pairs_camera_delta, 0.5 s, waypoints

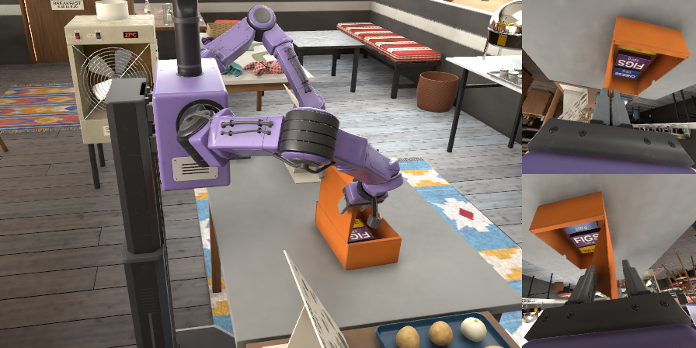R 242 86 1276, -17 40 90, -97 10 -23, 47. L 192 0 1449, 15 97 -21, 97 -10 23, 8. Base. Camera 842, 1 -89 -45

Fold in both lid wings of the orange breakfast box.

R: position x=+7 y=+12 z=-23 rotation rx=+0.0 ry=+0.3 rz=+0.0 grip=+9 | L: position x=-1 y=-2 z=+4 rotation rx=-0.2 ry=+0.3 rz=+0.1 grip=+48 | base forward=+0 left=+0 turn_left=+0.0
